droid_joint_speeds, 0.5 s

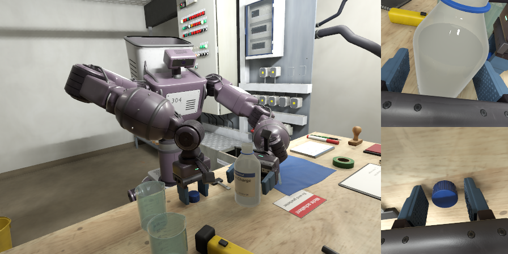R joints 111 69 -107 92 -77 64 -138, 701 -290 19, 0 -1 -100, 0 -100 1, 54. L joints 85 19 -56 55 134 -29 105, 798 -180 61, 23 -96 -18, -97 -23 -1, 94. Torso joints 166. Camera 1182 -595 361, -81 53 -25, 56 83 -7

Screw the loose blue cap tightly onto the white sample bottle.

[-0.01, -0.01, 0.00, 0.00, -0.01, -0.01, 0.00, 0.72, 0.01, -0.02, 0.01, -0.04, 0.00, -0.01, -0.02, 0.39, 0.000]
